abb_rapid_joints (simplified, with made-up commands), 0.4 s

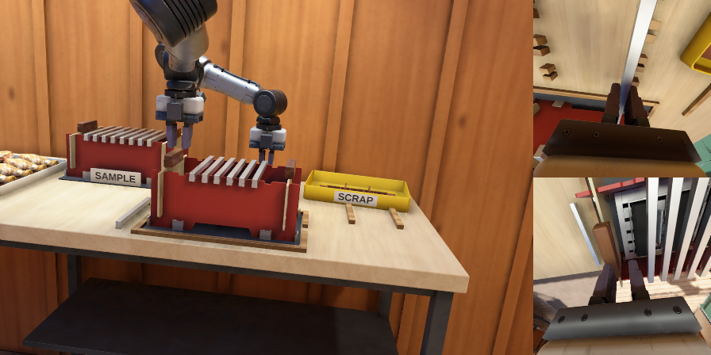R joints 48 13 -109 104 42 -77 18, 260 22 1029, 0 1 -100, 100 -8 0, 23. L joints 19 24 -40 72 31 -75 111, 458 242 941, 0 0 -100, 100 -9 0, 11. Torso joints 692. Base. Camera 472 -986 1219, -1 97 -25, 100 3 7
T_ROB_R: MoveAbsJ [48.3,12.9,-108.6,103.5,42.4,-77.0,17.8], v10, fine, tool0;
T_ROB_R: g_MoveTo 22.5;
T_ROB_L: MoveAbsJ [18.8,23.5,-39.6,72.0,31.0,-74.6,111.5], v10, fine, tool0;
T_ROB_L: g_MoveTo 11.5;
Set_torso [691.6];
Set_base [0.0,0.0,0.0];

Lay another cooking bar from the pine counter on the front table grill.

T_ROB_R: MoveAbsJ [38.3,10.7,-115.3,99.3,31.2,-74.2,24.4], v300, fine, tool0;
T_ROB_L: MoveAbsJ [21.4,20.3,-41.2,85.2,29.1,-89.1,120.8], v300, fine, tool0;
T_ROB_L: g_MoveTo 6.5;
Set_base [0.2,0.0,0.0];
